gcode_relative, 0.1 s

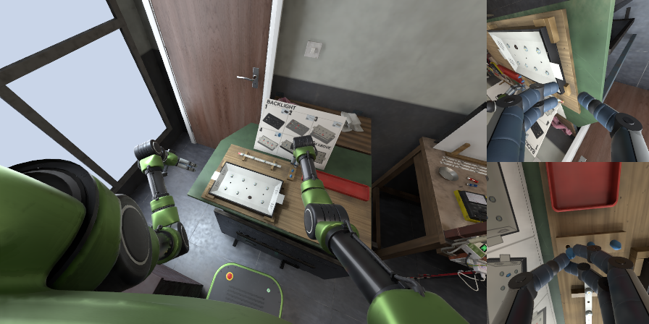R 729 -76 902, 0 0 -100, -100 9 0, 0, tips 0 -6 144, 12 15 147, -12 1 143. L 503 411 965, 30 -63 -72, 32 77 -54, 26, tips 0 22 145, 12 -21 147, -12 -21 147. Base. Camera 104 23 1710, 55 17 -82, 29 -96 0

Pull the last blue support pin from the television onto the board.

T1 G91 G1 X0.6 Y0.4 Z-1.6
T2 G91 G1 X0.0 Y0.0 Z0.0 A0.0 B0.0 C0.0 S26.2
